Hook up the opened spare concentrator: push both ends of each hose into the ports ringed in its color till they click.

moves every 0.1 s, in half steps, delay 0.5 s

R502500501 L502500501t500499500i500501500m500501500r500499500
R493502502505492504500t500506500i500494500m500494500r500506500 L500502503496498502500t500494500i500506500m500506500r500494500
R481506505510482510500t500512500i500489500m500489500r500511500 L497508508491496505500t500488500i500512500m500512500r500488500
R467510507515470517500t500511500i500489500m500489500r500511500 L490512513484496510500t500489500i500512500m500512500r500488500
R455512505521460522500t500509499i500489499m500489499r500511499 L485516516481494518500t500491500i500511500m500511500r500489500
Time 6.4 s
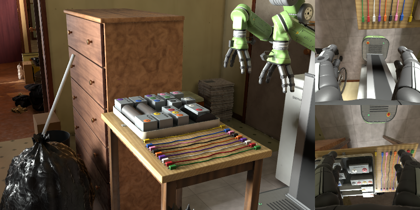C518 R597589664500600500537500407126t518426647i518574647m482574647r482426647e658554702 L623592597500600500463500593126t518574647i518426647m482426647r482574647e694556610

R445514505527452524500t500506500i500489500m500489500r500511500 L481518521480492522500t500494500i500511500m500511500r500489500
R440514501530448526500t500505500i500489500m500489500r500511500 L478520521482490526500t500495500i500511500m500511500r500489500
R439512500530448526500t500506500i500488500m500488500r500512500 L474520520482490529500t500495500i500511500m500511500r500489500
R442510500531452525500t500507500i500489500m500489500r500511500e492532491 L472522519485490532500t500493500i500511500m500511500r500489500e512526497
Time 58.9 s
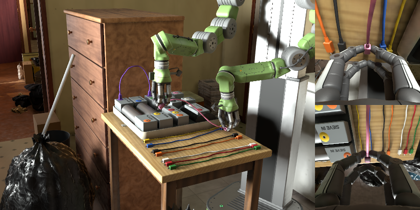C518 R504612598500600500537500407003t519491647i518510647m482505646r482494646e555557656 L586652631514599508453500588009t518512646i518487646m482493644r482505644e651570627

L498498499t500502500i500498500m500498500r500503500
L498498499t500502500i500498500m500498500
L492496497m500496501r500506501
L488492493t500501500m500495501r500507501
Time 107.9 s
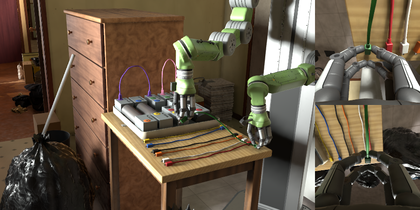C518 R525612557500600500531500405002t519492646i518510646m482505646r482495645e569553620 L609652584515599506463500593011t518514646i518487646m482493644r482507644e670570604

Lm500494502r500506502
L497498500i500499500
Lm500497501r500503501
hold
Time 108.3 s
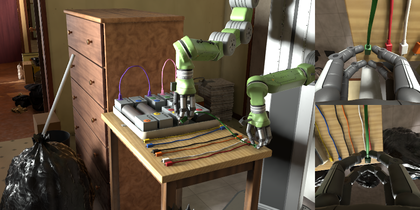C518 R525612557500600500531500405002t519492646i518510646m482505646r482495645e569553620 L608652584515599506463500593016t518516646i518485646m482490644r482509644e669570604

Lt500498500i500502500m500502500r500499500
Lt500496500i500504500m500505500r500496500
Lt500496500
Lt500496500i500504500m500505500r500496500
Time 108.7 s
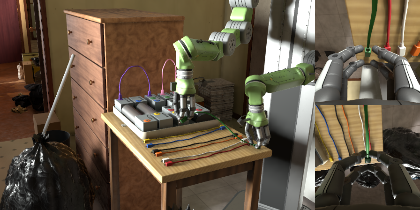C518 R525612557500600500531500405002t519492646i518510646m482505646r482495645e569553620 L606651583515599506463500593017t518517646i518484646m482485646r482515646e667570603

Lt500496500i500504500m500505500r500496500
Lt500496500i500504500m500505500r500496500
Lt500495500i500504500m500505500r500496500
Lt500501500i500499500m500505500r500496500
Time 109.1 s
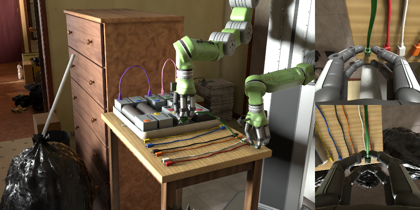C518 R525612557500600500531500405002t519492646i518510646m482505646r482495645e569553620 L606651583515599506463500593012t518514646i518486646m482486646r482514646e667570603

Lr500496500
Lt500499499i500502499m500501500r500498500
Lt500491497i500512496m500510495r500491496
Lt500484493i500521490m500519489r500482490
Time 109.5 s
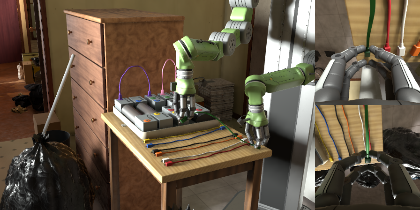C518 R525612557500600500531500405002t519492646i518510646m482505646r482495645e569553620 L606651583515599506463500593006t518510647i518489647m482492647r482510646e667570603

L502496501499500502500t500480490i500527485m500525484r500475485
L502482501496500512500i500526486m500524485r500476486
R503496502500502500500 L500462500490502525500t500482491
R504488501500512497500 L502438497486504537500m500523486r500477487
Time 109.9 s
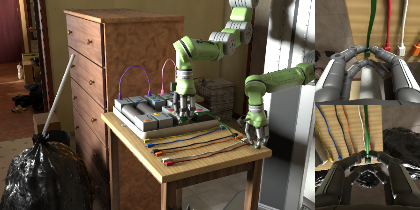C518 R525612557500600500531500405002t519492646i518510646m482505646r482495645e569553620 L606651583515599506463500593006t518510647i518488647m482494647r482508647e667570603

R506476499501524493500 L504418495484508543500
R504464498501538488500 L505412491486514537500
R507458498502550484500 L501418486491520528500
R507458498500556480500 L494424482494522523500
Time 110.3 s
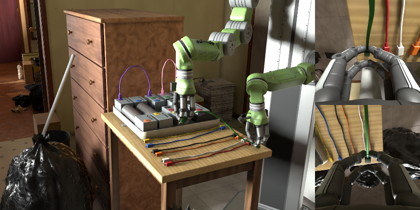C518 R524612557500600500531500405002t519492646i518510646m482505646r482495645e569553620 L605649583510599504463500593002t518508646i518490646m482496645r482506646e669570604

R508460496499558479500 L492428481495522522500
R510462497498558480500 L488428480495522522500
R514460498495558483500 L488430480495522522500
R520464500492556484500 L485432480497522520500
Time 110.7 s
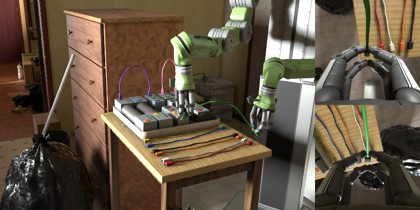C518 R526607556506600500511500401002t519492646i518510646m482505646r482495645e567549619 L605633581483598495470500595002t518508646i518490646m482496645r482506646e687567609

R523466500491556483500 L480434480497520520500
R524470499490558484500 L476438476498520522500
R525470497488558486500 L473440473501522521500
R528472499486556486500 L468440472501522521500
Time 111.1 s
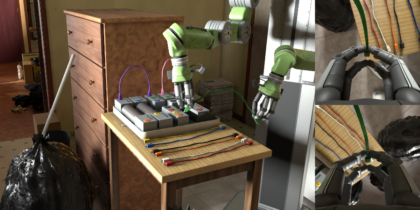C518 R527599555519598494470500405002t519492646i518510646m482505646r482495645e564541619 L602618577467594496485499599002t518508646i518490646m482496645r482506646e693565613

R530470501486556486500 L467444471501522518500
R534470502484556488500 L464446472502520520500
R537470501482556491500e528506529 L462448470502520520500e453514463
R542472502481556492500 L459452471502520520500
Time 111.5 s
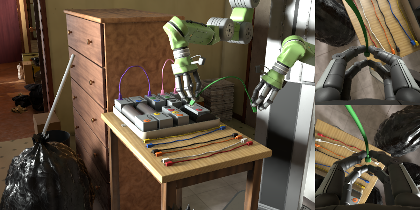C518 R532592554524595479435499424002t519492646i518510646m482505646r482495645e567539625 L598605572452588500500500600002t518508646i518490646m482496645r482506646e692564614

R543470503481558495500 L456454468504522518500
R546472506480556497500 L456460468505522517500
R546468506478554498500 L455460470505520517500
R541476507483544499500 L461470475504516514500
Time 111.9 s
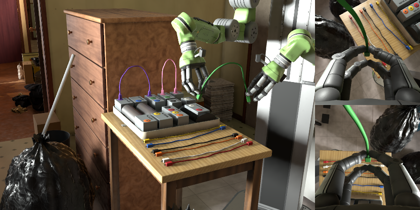C518 R538586553519589460410500456002t519492646i518510646m482505646r482495645e575540635 L590593567441580510516500599002t518508646i518490646m482496645r482506646e684563610

R530480504487532500500 L471478482504512511500
R516488502493518499500 L485490490
hold
R502500501500500500500
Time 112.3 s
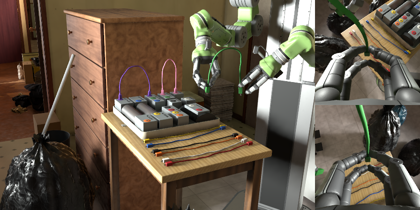C518 R546580553502582443400499495002t519492646i518510646m482505646r482495645e587549647 L580584560434572521531500595002t518508646i518490646m482496645r482506646e674564600

hold
hold
B500500499
L502498501 B499497493
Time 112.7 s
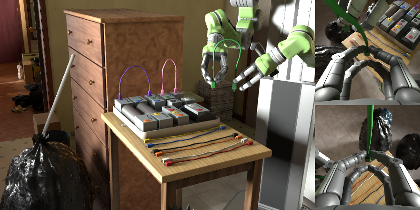C518 R551576554490577437401500516002t519492646i518510646m482505646r482495645e595552656 L575581557432568528538500593002t518508646i518490646m482496645r482506646e668562593

B496492483
B492486470
B489481457
B486476445
B483471436
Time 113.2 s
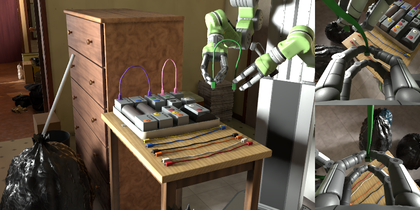C518 R551577554490577438401500516002t519492646i518510646m482505646r482495645e595552656 L575581557432567528538500593002t518508646i518490646m482496645r482506646e668562593

B480468429
B479466423
B478465419
B478464418
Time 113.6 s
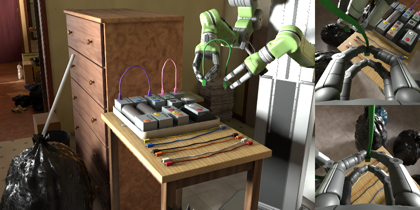C518 R542577566485578439403500523002t519492646i518510646m482505646r482495645e593552665 L566581567434567533545500590002t518508646i518490646m482496645r482506646e661562597

B478465419
B479467423
B481469428
B483471436
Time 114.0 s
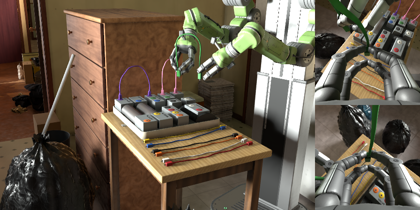C518 R521577604474578443409500542002t519492646i518510646m482505646r482495645e591552690 L545581600442568545561500579002t518508646i518490646m482496645r482506646e644562610

B486475445
B488480456
B492486468
B495492482
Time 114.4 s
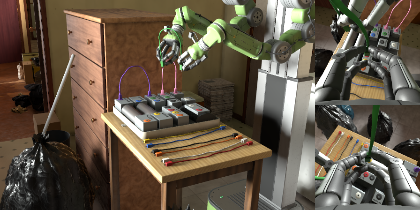C518 R507577651461577450421500561002t519492646i518510646m482505646r482495645e595552719 L530581642454568557578500563002t518508646i518490646m482496645r482506646e629562629

hold
hold
hold
hold
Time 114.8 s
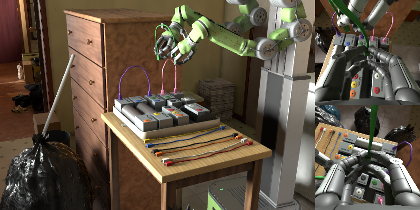C518 R504577686454577457432501573002t519492646i518510646m482505646r482495645e602552738 L525580673464568564587500549002t518508646i518490646m482496645r482506646e620562644

hold
hold
R516482518499506502500 L499480504500504500500
R531468532498512503500 L488464506502508501500
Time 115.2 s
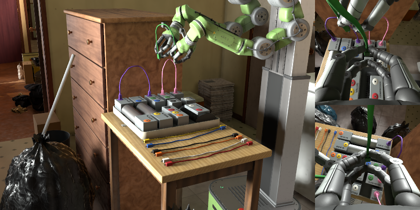C518 R505577692452577458434500575002t519492646i518510646m482505646r482495645e604552742 L525581679466568565588500547002t518508646i518490646m482496645r482506646e619562647

R548466548495524506500 L461458517503514502500
R557478557493532509500 L434468535503518502500
R550506550494534511500 L417498547503518502500
R536540536495530509500 L415534553503514502500
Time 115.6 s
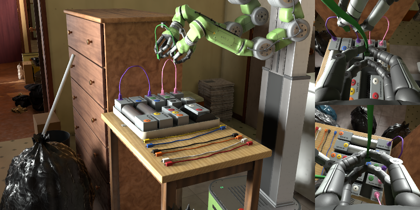C518 R504577692452577458434500575002t519492646i518510646m482505646r482495645e604552741 L525581679466567565588500547002t518508646i518490646m482496645r482506646e619562647

R524570521495524509500 L425566550503510502500
R517588514497520508500 L435584543502508501500
R512600507497518508500 L451598533502506501500
R509608502498516506500 L463604527499504502500
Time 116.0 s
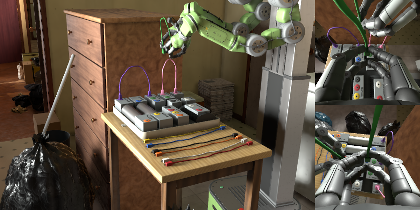C518 R512571701443574463446500584002t519492646i518510646m482505646r482495645e616553746 L518574682471566569592500538002t518508646i518490646m482496645r482506646e608557646

R507614501499512504500 L478608518
R504612501499510504500 L489606511496500502500
R503592500 L498590506
R503566500500504503500 L500566503497500500500
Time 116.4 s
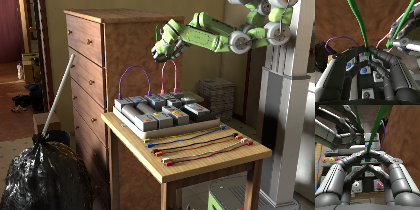C518 R517583707433569472462500593002t519492646i518510646m482505646r482495645e629558751 L502585692478564573596499530002t518508646i518490646m482496645r482506646e592555648

R503534500 L503536500
R503512500
L504500498499500502500
hold
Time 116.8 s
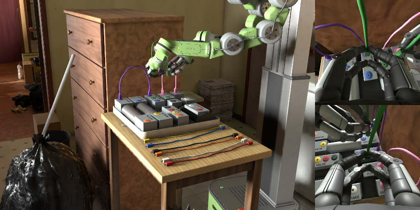C518 R518606707428566478471500596002t519492646i518510646m482505646r482495645e633563754 L496606697480565573596499527002t518508646i518490646m482496645r482506646e585558650

hold
hold
R501500498
R500500497
